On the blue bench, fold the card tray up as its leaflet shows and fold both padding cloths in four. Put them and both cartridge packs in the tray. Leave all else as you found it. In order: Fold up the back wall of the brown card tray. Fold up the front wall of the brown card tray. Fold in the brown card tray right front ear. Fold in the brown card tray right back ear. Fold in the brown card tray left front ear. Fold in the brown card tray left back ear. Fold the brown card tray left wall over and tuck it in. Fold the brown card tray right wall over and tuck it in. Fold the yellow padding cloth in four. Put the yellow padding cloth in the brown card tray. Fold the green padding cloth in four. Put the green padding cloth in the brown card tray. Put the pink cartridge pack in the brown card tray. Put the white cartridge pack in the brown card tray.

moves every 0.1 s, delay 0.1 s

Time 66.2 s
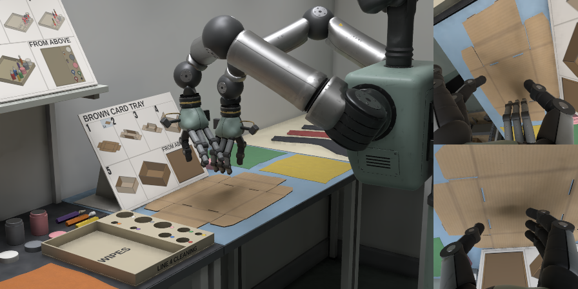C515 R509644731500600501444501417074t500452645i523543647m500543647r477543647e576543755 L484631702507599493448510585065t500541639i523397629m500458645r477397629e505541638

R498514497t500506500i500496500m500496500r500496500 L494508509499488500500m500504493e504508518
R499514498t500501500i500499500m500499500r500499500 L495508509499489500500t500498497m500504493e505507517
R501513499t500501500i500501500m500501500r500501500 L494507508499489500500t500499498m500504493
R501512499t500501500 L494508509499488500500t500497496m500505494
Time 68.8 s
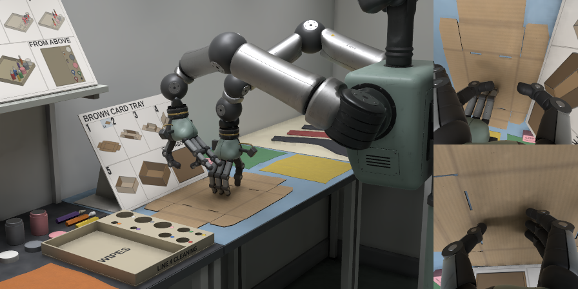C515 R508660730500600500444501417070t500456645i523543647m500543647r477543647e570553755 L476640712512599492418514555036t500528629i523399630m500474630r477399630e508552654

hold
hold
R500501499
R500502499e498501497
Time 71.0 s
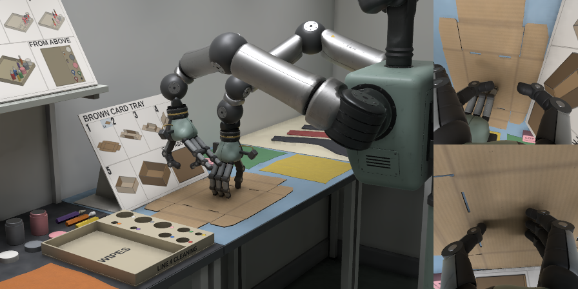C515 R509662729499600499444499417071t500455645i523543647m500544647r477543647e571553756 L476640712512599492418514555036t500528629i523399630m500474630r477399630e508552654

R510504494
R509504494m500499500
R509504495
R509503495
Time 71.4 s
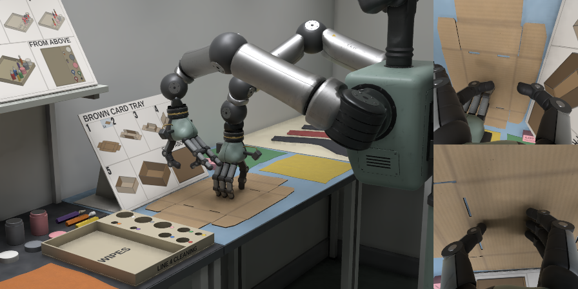C515 R511661727499600499444499417072t500455645i523544647m500544647r477543647e572553757 L476640712512599492418514555036t500528629i523399630m500474630r477399630e508552654

Rm500499500
R504503498m500499500
Ri500499500
hold
Rt500498500i500502500m500501500r500502500
R502500499
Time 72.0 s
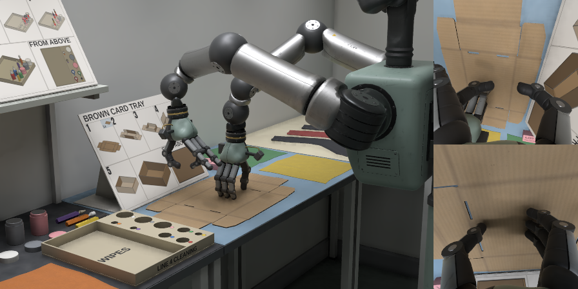C515 R513661726499600499444499417071t500455645i523544647m500544647r477543647e572553757 L476640712512599492418514555036t500528629i523399630m500474630r477399630e508552654

R502497499m500502500
R500494499t500496500i500504500m500504500r500504500
R499492499t500498500i500501500m500502500r500502500
R498494499t500495500i500504500m500505500r500505500
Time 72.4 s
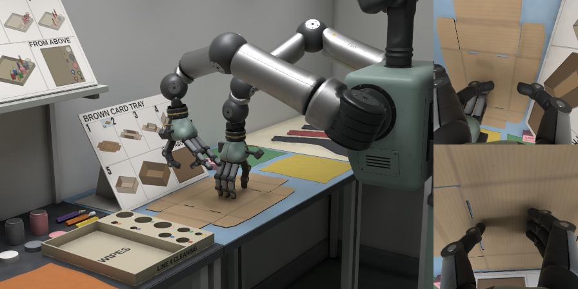C515 R513660726500600500444500417076t500453645i523547647m500546647r477546647e572552757 L476640712512599492418514555036t500528629i523399630m500474630r477399630e508552654

Rt500498500i500501500m500502500r500502500
R499499500t500495500i500504500m500504500r500505500
R499499500t500499500i500501500m500501500r500501500
R499499500t500496500i500504500m500504500r500504500
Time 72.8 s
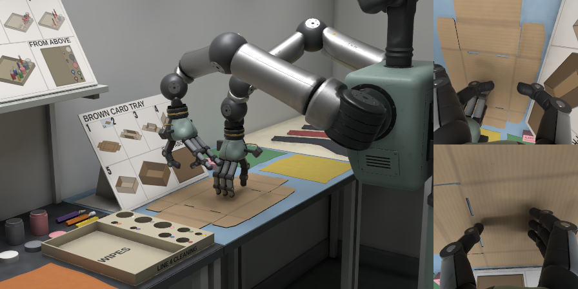C515 R512659726500600500444500417083t500449645i523550647m500550647r477550647e572551756 L476640712512599492418514555036t500528629i523399630m500474630r477399630e508552654

R499499499t500499500i500501500m500501500r500501500
R499500499t500495500i500504500m500504500r500504500
R499500499t500498500i500501500m500501500r500501500
R498499500t500495500i500504500m500504500r500504500
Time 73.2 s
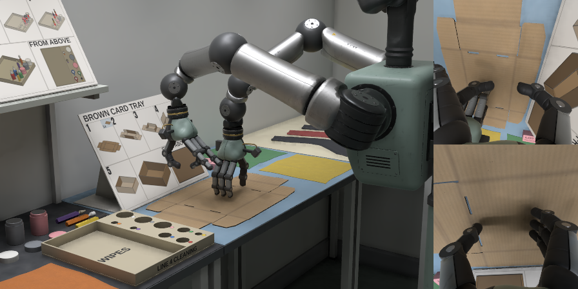C515 R511659726500600500444501417088t500446645i523552647m500552647r477552647e571552755 L476640712512599492418514555036t500528629i523399630m500474630r477399630e508552654

R498499500t500499500i500501500m500501500r500501500
R499499500t500496500i500504500m500504500r500504500
R499499500t500499500i500501500m500501500r500501500
R499499500t500495500i500504500m500504500r500504500
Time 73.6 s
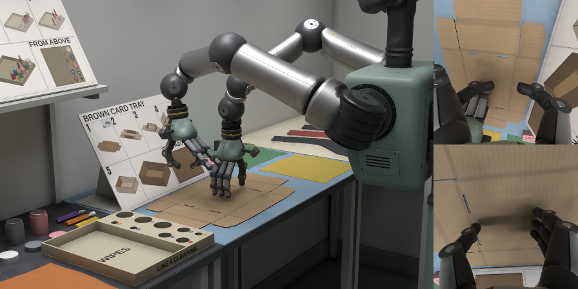C515 R510659727500600500444501417094t500444645i523555647m500555647r477555647e571552755 L476640712512599492418514555036t500528629i523399630m500474630r477399630e508552654

R499500499t500498500i500501500m500501500r500501500
R499500499t500495500i500504500m500504500r500504500
R499499500t500499500i500501500m500501500r500501500
R499499500t500496500i500505500m500505500r500504500
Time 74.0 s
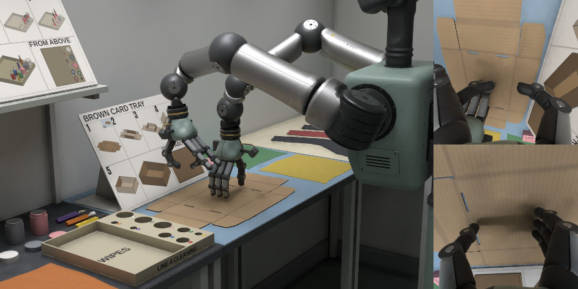C515 R509659726500600500444501417100t500440645i523558647m500558647r477558647e570552754 L476640712512599492418514555036t500528629i523399630m500474630r477399630e508552654

R499500500t500493500i500507500m500507500r500507500
R500501500t500490499i500510499m500510499r500510499
R501503499t500491500i500511499m500511499r500511499
R501504499t500492501i500510500m500510500r500509500e498501498
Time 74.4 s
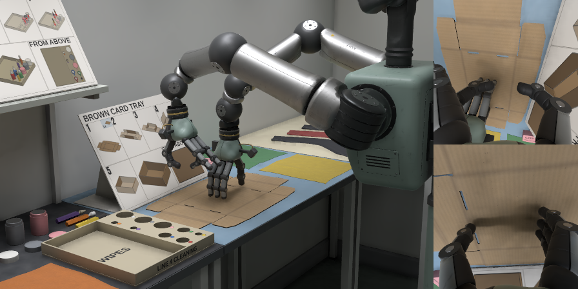C515 R508660727500600500444501417115t500433645i523566647m500566647r477566647e570552754 L476640712512599492418514555036t500528629i523399630m500474630r477399630e508552654

R501504499t500493500i500506500m500506500r500506500
hold
hold
hold
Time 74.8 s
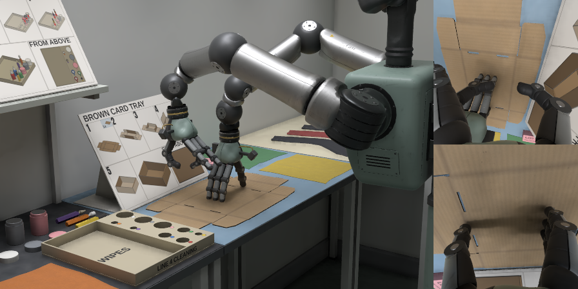C515 R508661726500600500444501417126t500425645i523574647m500574647r477574646e569553754 L476640712512599492418514555036t500528629i523399630m500474630r477399630e508552654

R501501500
R501502500
R501503500
R501503500
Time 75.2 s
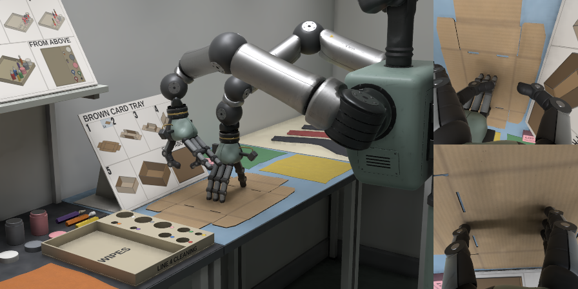C515 R508662727500600500444500417126t500425645i523574647m500574647r477574646e569553754 L476640712512599492418514555036t500528629i523399630m500474630r477399630e508552654

hold
R501502499
R503502497
R506502496
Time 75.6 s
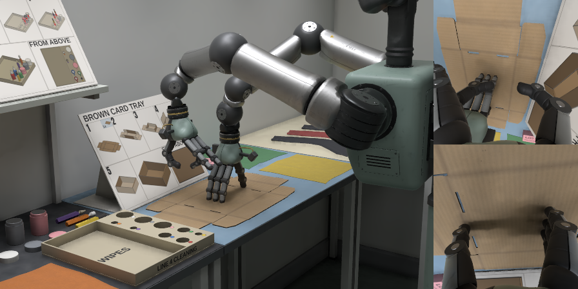C515 R508662727500600500444500417126t500424645i523574646m500574646r477574646e569553754 L476640712512599492418514555036t500528629i523399630m500474630r477399630e508552654

R509502494
R510502494
R510502494
R509502494
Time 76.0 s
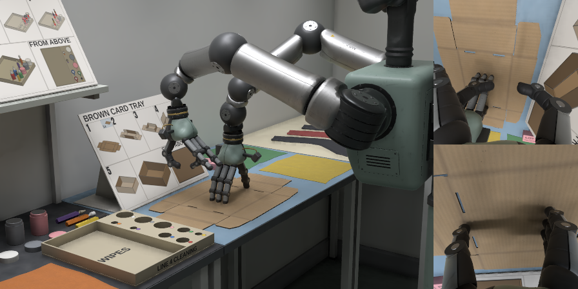C515 R511662725499600500444500417126t500424645i523574646m500574646r477574646e570553755 L476640712512599492418514555036t500528629i523399630m500474630r477399630e508552654

R509502494
R509502495
R507502496
Ri500499501r500500501
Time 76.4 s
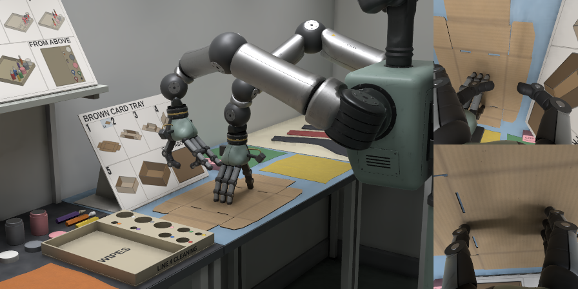C515 R514662723499600500444500417126t500424645i523574646m500574646r477574646e571553756 L476640712512599492418514555036t500528629i523399630m500474630r477399630e508552654

hold
hold
R505502497 L501506498
R508502495i500498500m500499501r500499500 L500513497
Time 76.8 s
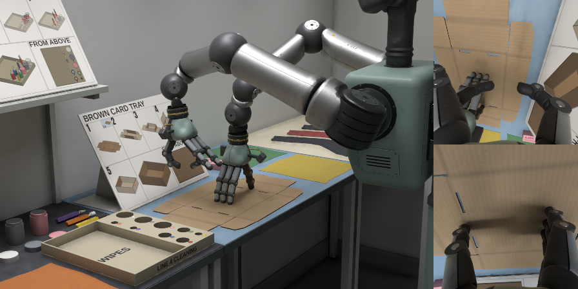C515 R514662722499600500444500417126t500424645i523574647m500574646r477574647e571553756 L476640712511599492418514555036t500528629i523399630m500474630r477399630e508552654

R509502495 L499516497
R509502495 L499516497
R509502495r500499500 L500515497
R509502494 L500515497
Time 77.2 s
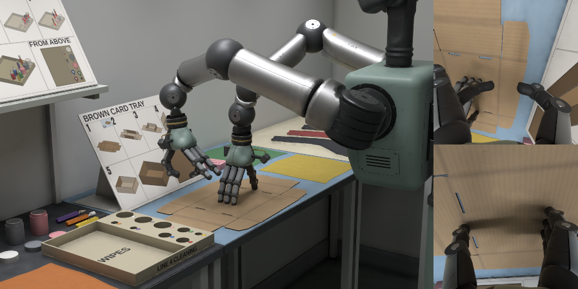C515 R517662721499600500444500417126t500424645i523574646m500574647r477574647e572552757 L475648711512599492418514555036t500528629i523399630m500474630r477399630e506556653

R509502494m500499500r500499500 L500515497
R509502494 L499516497
R509502495e499499498 L500516497
R509502495e499499498 L499515497
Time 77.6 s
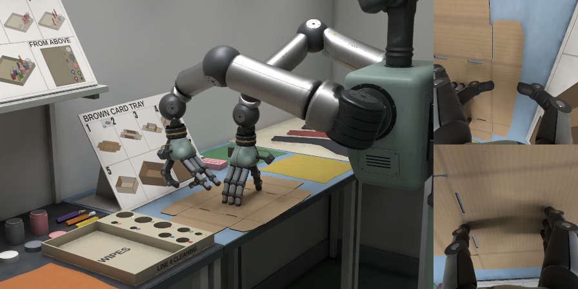C515 R520662718499600500444500417126t500424645i523574646m500574647r477574647e572552758 L475655710512599492418514555036t500528629i523399630m500474630r477399630e504560653

R509502494i500499501e499501500 L500515497
R508502495e499501500 L500514497
R506502497 L500508498
hold
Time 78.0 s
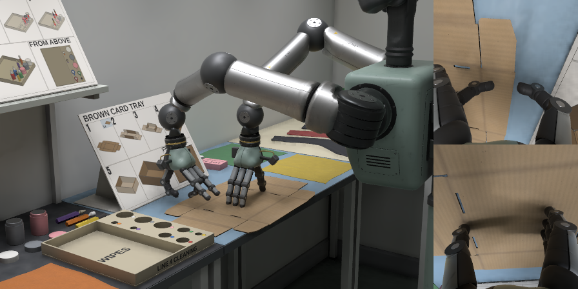C515 R523662717499600500444500417126t500424645i523574647m500574647r477574646e573551758 L474661709512599492418514555036t500528629i523399630m500474630r477399630e503564652

L501499499
Ri500498501
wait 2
L501501499
R502503499 L502503499
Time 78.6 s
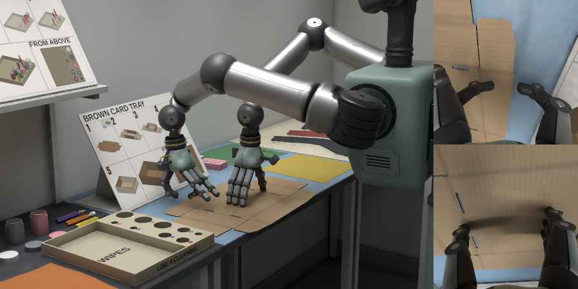C515 R523662717499600500444500417126t500424645i523574647m500574647r477574646e573551758 L474662709512599492418514555036t500528629i523399630m500474630r477399630e503564652

Rm500498500 L503504499
R502503500 L503504499
L502504499
Ri500498500 L502503500
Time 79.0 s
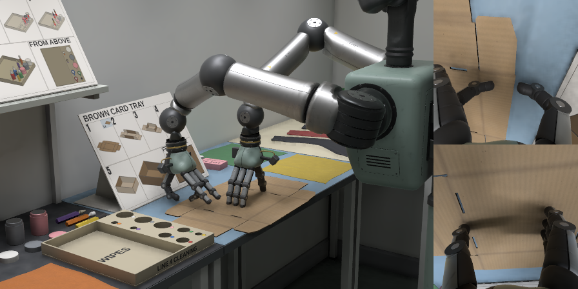C515 R523662717499600500444499417126t500424645i523574647m500574646r477574646e573551758 L475664709512599492418514555036t500528629i523399630m500474630r477399630e502565652

Rm500499501 L501502500
Rt500501500
R502503500
hold
Ri500498501
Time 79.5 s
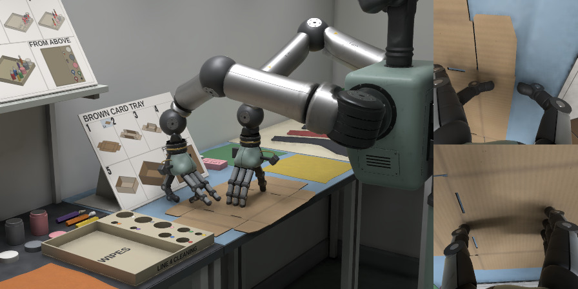C515 R523662717499600500444500417126t500424644i523574646m500574646r477574646e573551758 L475665709512599492418514555036t500528629i523399630m500474630r477399630e502566652

L501500499
Rt500502501m500498501r500499501 L501501499
hold
L501500499
hold
Rt500502501
Rm500498501
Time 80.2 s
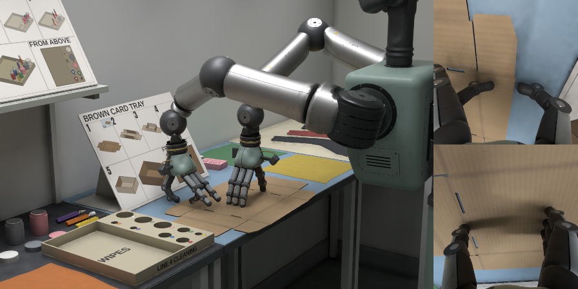C515 R523662717499600500444499417126t500424645i523574646m500574647r477574647e573551758 L475665709511599492418514555036t500527628i523399630m500474630r477399630e502566652

Ri500498501r500498500 L501501499
Ri500498502 L501502499
hold
Lt500501501
Rt500502501i500497501
hold
Lt500501502
Rr500499501 L503501498
L504501497
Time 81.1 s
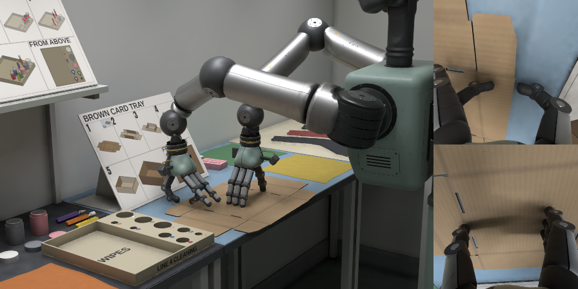C515 R523662717499600500444499417126t500424645i523574647m500574647r477574646e573551758 L475665709511599493418513555035t500527628i523399630m500474630r477399630e502566652

L505501497t500501502
L505501496
L504502496
Ri500497500 L504502497
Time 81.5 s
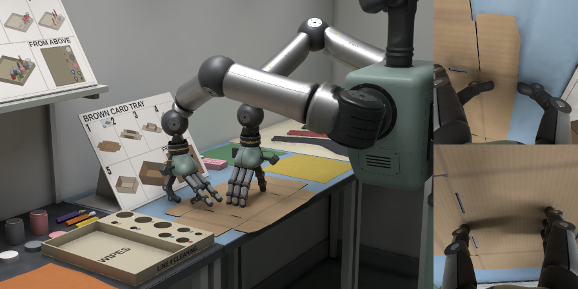C515 R523662717499600500444499417126t500424645i523574647m500574647r477574647e573551758 L476665708511599493418513555036t500528629i523399630m500474630r477399630e501565651

L505502496
L505502496t500500501
hold
Ri500498501 Lt500498500
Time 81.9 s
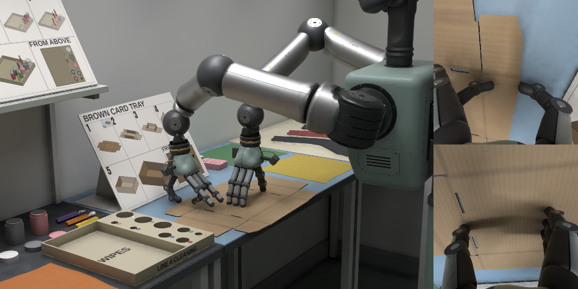C515 R523662717499600500444499417126t500424645i523574646m500574647r477574647e573551758 L477665708511599493417513555038t500530630i523399630m500474630r477399630e501565649

hold
Lt500497500
Rr500499500 L504502498
L504500498t500496500
L503498498
L502496498t500495499
Rt500502502i500498502 L502495499
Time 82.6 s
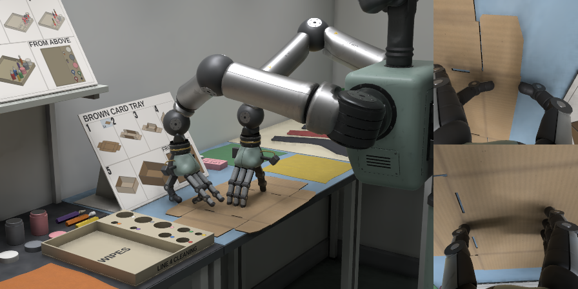C515 R523662717500600500445500417126t500424645i523574646m500574647r477574646e573551758 L477664707511599493417513555038t500530630i523399630m500474630r477399630e501564649

L502494499t500494498
Rm500498500 L503493499t500494497
L503493499
R501504501 L502494499t500499499
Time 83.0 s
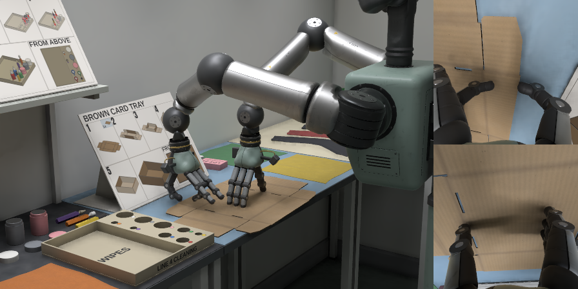C515 R523662716500600500445500417126t500424646i523574647m500574647r477574646e573551758 L478662707512599492418514555035t500527630i523399630m500474630r477399630e501563649

Rt500502500 L502495499t500502500
Ri500498500 L502495499t500503501
Rm500499501 L501494499
Rt500502500 L501494498
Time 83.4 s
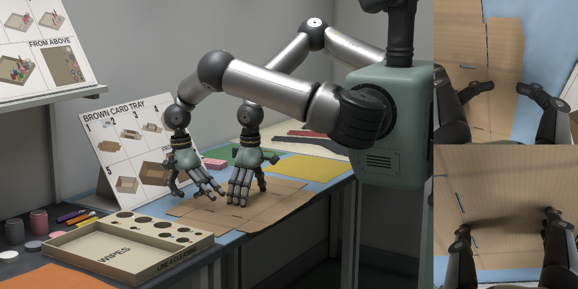C515 R523662716500600500445500417126t500425646i523574647m500574646r477574646e573551758 L478660707512599492418514555035t500526629i523399630m500474630r477399630e501562648

Rt500502500 L502494498
Rr500499501 L503495499
L502497499
hold
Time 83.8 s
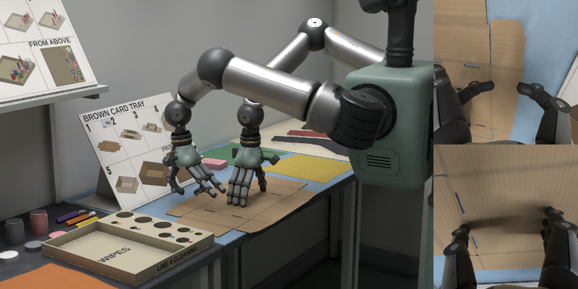C515 R523662717500600500445500417126t500424644i523574646m500574647r477574646e573551758 L479658706512599492418514555036t500527629i523399630m500474630r477399630e501560647

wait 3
Rt500502501
Ri500497501 L501500500
hold
Rt500502502
hold
Rt500503502
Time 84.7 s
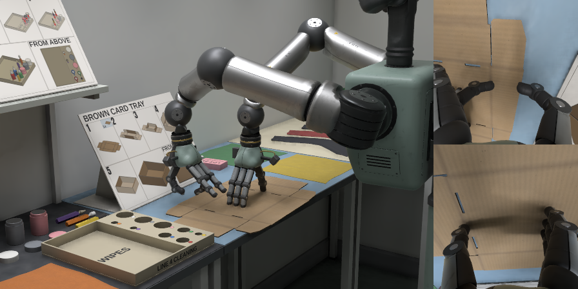C515 R523662717499600499445499417126t500424644i523574646m500574647r477574647e573551758 L479658706512599492418514555036t500527629i523399630m500474630r477399630e501560647

hold
R499504502t500503501 B499500500
R497504503 B496500500
R495503504r500499500 B493500500
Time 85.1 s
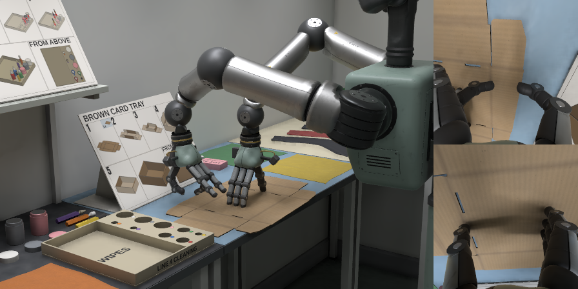C515 R523662717500600500445500417126t500424645i523574646m500574647r477574647e573551758 L479658706512599492418514555036t500527629i523399630m500474630r477399630e501560647

R494503505 B491500500
R492504506 B489500500
R490504507 B487500500
R489503508 B486500500
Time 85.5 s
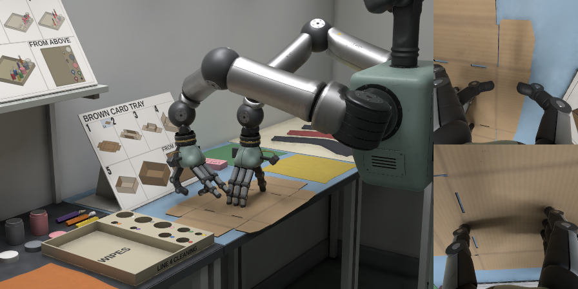C515 R523662717500600500445500417126t500424645i523574646m500574647r477574647e575552755 L482658704512599492418514555036t500527629i523399630m500474630r477399630e504560645

R489503508 B486500500
R489504508t500503500 B486500500
R489503508 L500500500 B486500500
R490503508 B486500500
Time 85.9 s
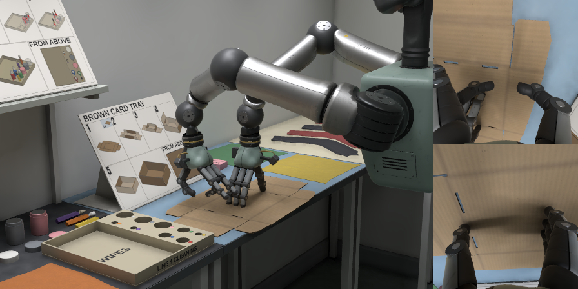C515 R523662717500600500445500417126t500424645i523574646m500574647r477574646e579553751 L488658701512599492418514555036t500527629i523399630m500474630r477399630e510560642

R491503507i500498502 B487500500
R492503506t500502501e494502493 B489500500
R494503504m500499501 B492500500
R496503503i500497501r500498501 B494500500
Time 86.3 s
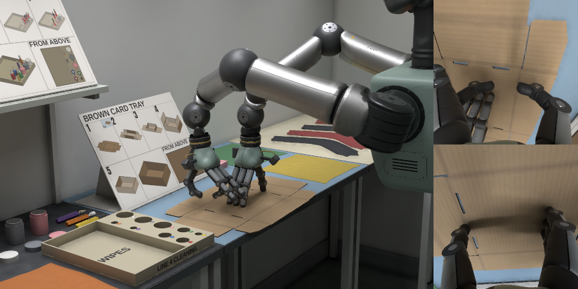C515 R523662717499600500444499417126t500425644i523575647m500574646r477574646e583554746 L492658698512599492418514555036t500527629i523399630m500474630r477399630e515560639

R498503502 B496500500
Rt500502502
hold
Rt500502501m500498500
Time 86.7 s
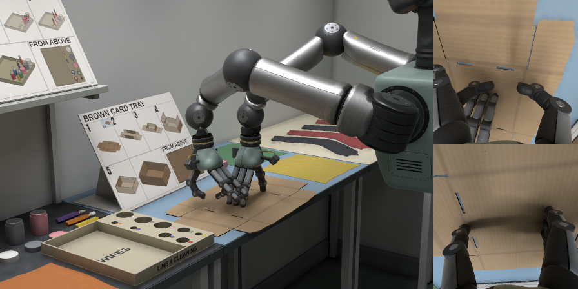C515 R523662717499600500444499417126t500425645i523574647m500574647r477574646e584554745 L494658697512599492418514555036t500527629i523399630m500474630r477399630e516560638

hold
Rt500501501
Ri500497500
hold
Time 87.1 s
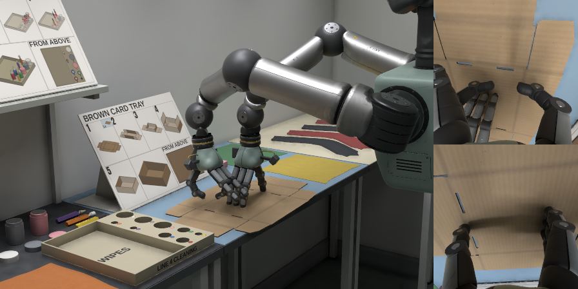C515 R523662717500600500444500417126t500424645i523574647m500574646r477574647e584554744 L494658697512599492418514555036t500527629i523399630m500474630r477399630e516560638

Ri500498500
Rt500502500r500498500
hold
R501499500500500500500 L506499496501500501500
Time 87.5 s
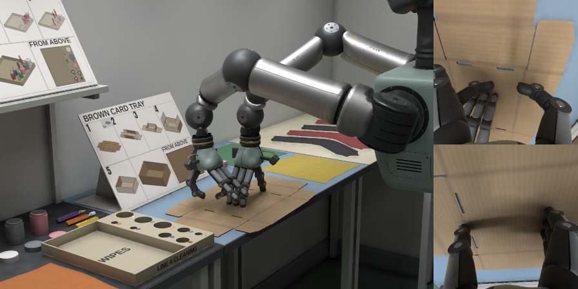C515 R523662717500600500444500417126t500425645i523574646m500574646r477574646e584554744 L494658697512599492418514555036t500527629i523399630m500474630r477399630e516560638

Ri500498501 L519499487503500505500
Ri500499501r500499501 L531497479505500508500
Ri500500501m500500501r500501500 L537495475506500509500
R501500499 L539496475507500510500
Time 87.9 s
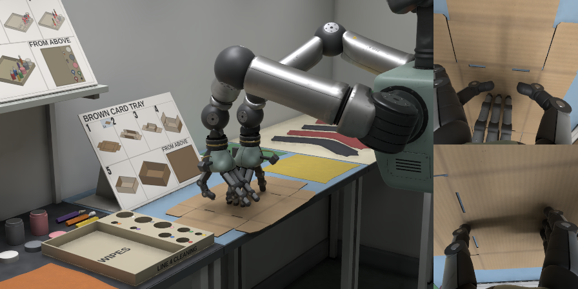C515 R523662717500600500444500417126t500425645i523573647m500573647r477573647e584553744 L503657691503600498417504555036t500527629i523399630m500474630r477399630e512557627

Rt500500499i500501500m500501500 L539497476506500510500
Rt500499500 L538498477506500509500
Rm500500499 L536499478506500509500
L533501479506500509500
